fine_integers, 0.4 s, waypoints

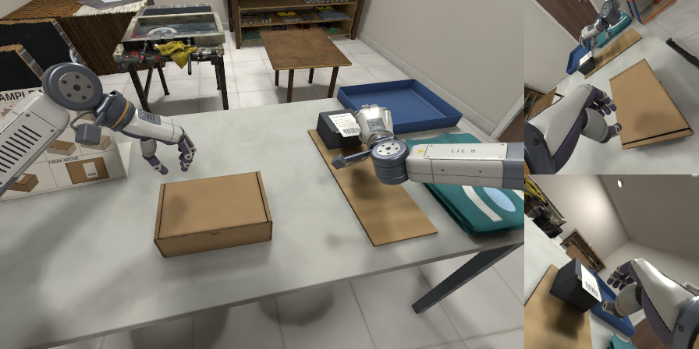R 651 -414 124, 62 -38 -68, 74 0 67, 32, tips 15 23 125, 21 70 125, 4 70 125, -12 71 122, -27 72 109. L 555 88 166, 0 0 -100, -15 99 0, 26, tips 15 -26 124, 21 -67 125, 4 -68 125, -12 -68 122, -27 -70 109. Base. Head -12 46. Camera 129 -17 552, 68 -14 -72, -21 -98 0
65059,-41444,12423,17756,15310,3120,3173,1520,2335,12462,2090,6994,12546,415,7022,12545,-1205,7088,12197,-2742,7234,10944,55542,8787,16562,2312,-31308,4,2611,1507,-2640,12405,2084,-6740,12527,422,-6761,12504,-1230,-6785,12165,-2740,-7009,10939,0,0,0,-2085,8031

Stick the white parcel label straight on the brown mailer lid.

66636,-41242,9564,17747,15396,3249,3131,1533,2337,12466,2087,7001,12544,337,7004,12543,-1208,7081,12201,-2746,7214,10944,55553,8787,16544,2317,-31305,6,2645,1513,-2582,12424,2073,-6753,12526,419,-6728,12524,-1233,-6823,12168,-2734,-6992,10937,-2,2,0,-2088,8031
